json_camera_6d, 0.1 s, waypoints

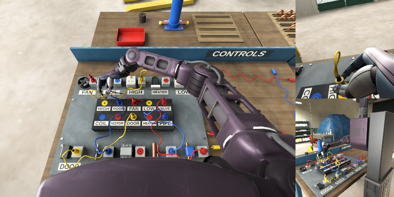R -185 -18 562, -26 94 24, -94 -30 18, 4, tips 14 27 105, 13 51 105, 6 38 53, -9 36 47, -18 35 43. Base. Head 0 62. Camera 608, 0 -47 -88
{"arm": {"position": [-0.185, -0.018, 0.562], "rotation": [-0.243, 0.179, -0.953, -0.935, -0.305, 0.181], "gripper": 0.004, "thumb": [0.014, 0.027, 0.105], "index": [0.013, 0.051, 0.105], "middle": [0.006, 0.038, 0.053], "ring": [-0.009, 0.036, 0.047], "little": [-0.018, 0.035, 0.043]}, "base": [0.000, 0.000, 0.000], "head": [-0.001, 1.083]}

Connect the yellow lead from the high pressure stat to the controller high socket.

{"arm": {"position": [-0.197, -0.003, 0.584], "rotation": [-0.238, 0.177, -0.955, -0.935, -0.308, 0.175], "gripper": 0.000, "thumb": [0.014, 0.038, 0.101], "index": [0.015, 0.040, 0.101], "middle": [0.006, 0.037, 0.053], "ring": [-0.009, 0.035, 0.047], "little": [-0.018, 0.035, 0.043]}, "base": [0.000, 0.000, 0.001], "head": [0.002, 1.082]}
